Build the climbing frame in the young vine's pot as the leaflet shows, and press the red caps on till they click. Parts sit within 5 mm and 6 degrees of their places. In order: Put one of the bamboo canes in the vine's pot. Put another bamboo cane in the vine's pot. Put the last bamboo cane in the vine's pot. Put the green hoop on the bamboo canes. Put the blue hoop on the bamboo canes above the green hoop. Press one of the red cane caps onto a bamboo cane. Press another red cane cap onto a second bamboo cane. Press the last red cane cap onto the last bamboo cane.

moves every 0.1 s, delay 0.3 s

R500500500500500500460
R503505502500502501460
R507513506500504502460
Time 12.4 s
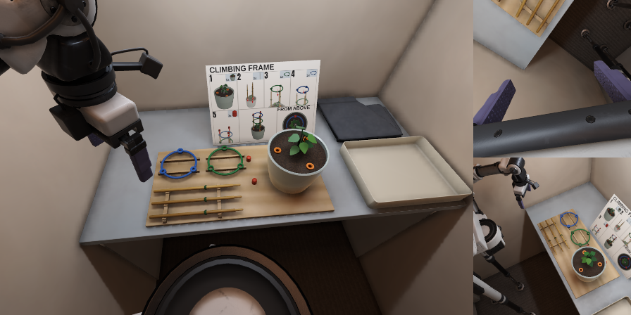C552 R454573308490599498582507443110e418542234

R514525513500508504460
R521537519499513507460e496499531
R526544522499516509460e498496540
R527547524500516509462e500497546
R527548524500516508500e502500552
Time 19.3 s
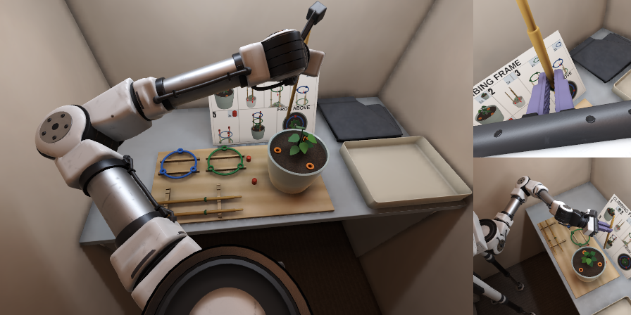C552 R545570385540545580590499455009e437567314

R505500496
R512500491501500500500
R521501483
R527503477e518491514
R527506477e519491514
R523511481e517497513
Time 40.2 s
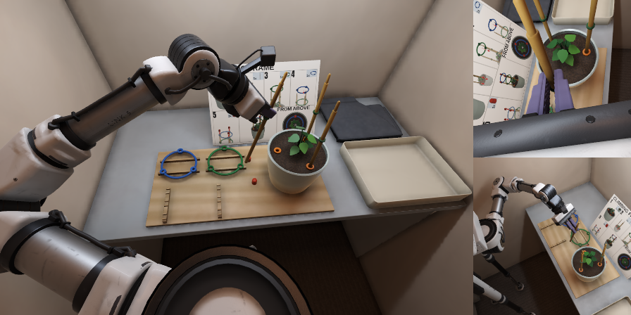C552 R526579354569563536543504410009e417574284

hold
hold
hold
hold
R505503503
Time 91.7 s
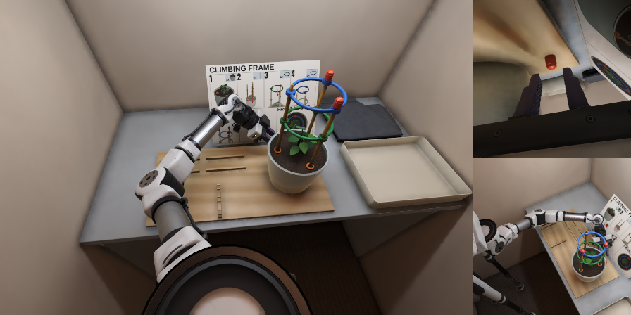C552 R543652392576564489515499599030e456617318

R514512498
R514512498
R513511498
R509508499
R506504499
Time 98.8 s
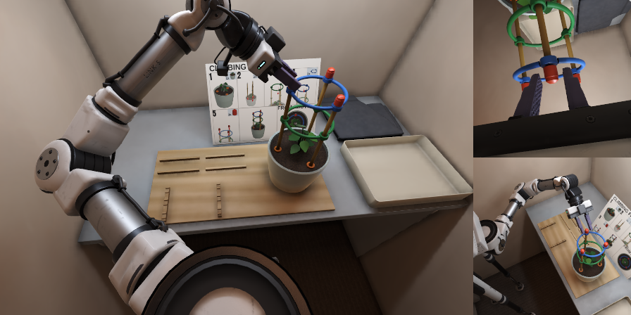C552 R536568360578563505495499600030e431578308

R479469498
R475470498
R475472499
R481479499
R488486499
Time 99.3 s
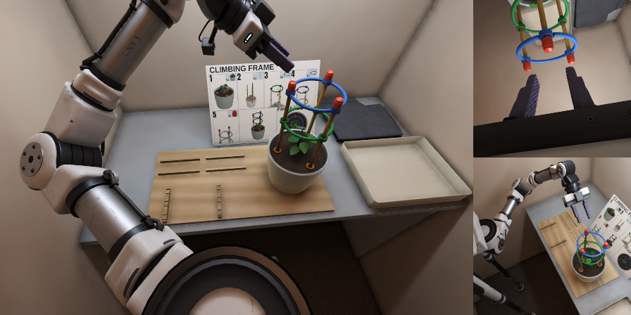C552 R527554359578563505495499600053e429571306

R494494500
hold
hold
hold
hold
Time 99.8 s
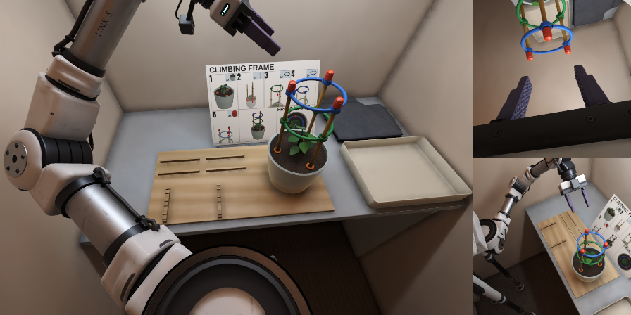C552 R521547359578563505495499600060e429569305

hold
hold
hold
hold
hold
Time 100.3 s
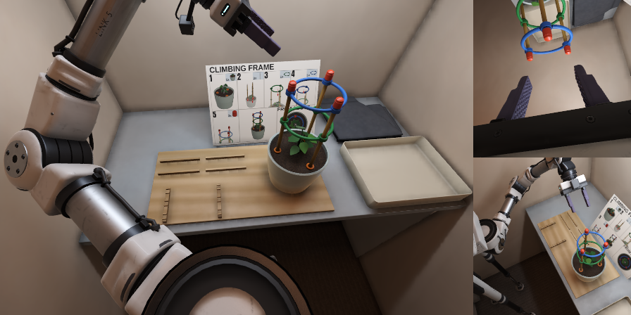C552 R521547359578563505495499600060e429569305

hold
hold
hold
hold
hold
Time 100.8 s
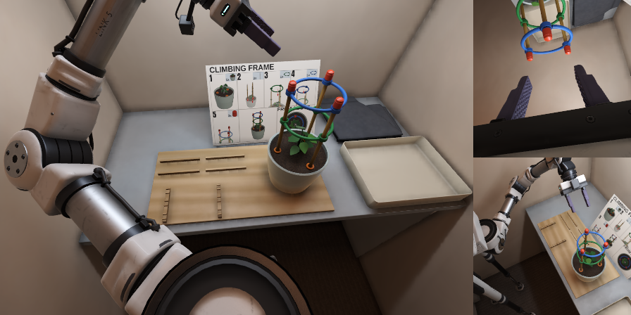C552 R521547359578563505495499600060e429569305

done
